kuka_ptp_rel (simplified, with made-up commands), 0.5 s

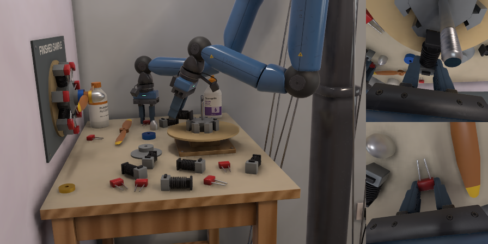R joints 12 13 81 0 -94 96, 509 -311 14, 0 0 -100, 95 -32 0, 30. L joints -35 -4 117 -4 -88 8, 422 -7 111, 37 -18 -91, 44 90 0, 29. Torso joints 838. Base. Camera 526 1234 396, -10 -96 -25, -99 11 -4

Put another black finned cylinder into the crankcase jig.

R: GRIP(0.0)
L: PTP_REL {A1 -0.17, A2 -0.81, A3 -3.17, A4 -0.09, A5 3.96, A6 0.43}
L: GRIP(0.0)
